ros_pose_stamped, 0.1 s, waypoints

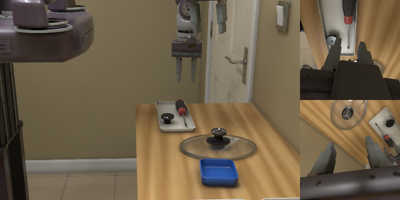R 464 -89 335, 13 3 -99, -82 57 -8, 60. L 439 141 142, -1 1 -100, 98 -18 -1, 35. Base. Camera 266 -1125 476, 4 95 -31, 100 -4 0
right_pose: {position: {x: 0.4643, y: -0.0890, z: 0.3345}, orientation: {x: -0.465, y: 0.883, z: -0.015, w: 0.064}}
right_gripper: {position: 0.0600}
left_pose: {position: {x: 0.4386, y: 0.1413, z: 0.1424}, orientation: {x: -0.768, y: -0.640, z: 0.000, w: 0.004}}
left_gripper: {position: 0.0350}
base: {forward: 0.0000, left: 0.0000, turn_left: 0.000}

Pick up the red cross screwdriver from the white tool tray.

right_pose: {position: {x: 0.4642, y: -0.0893, z: 0.3348}, orientation: {x: -0.463, y: 0.884, z: -0.014, w: 0.065}}
left_pose: {position: {x: 0.4331, y: 0.1319, z: 0.0675}, orientation: {x: -0.708, y: -0.706, z: 0.002, w: 0.000}}
base: {forward: 0.0004, left: -0.0002, turn_left: 0.000}
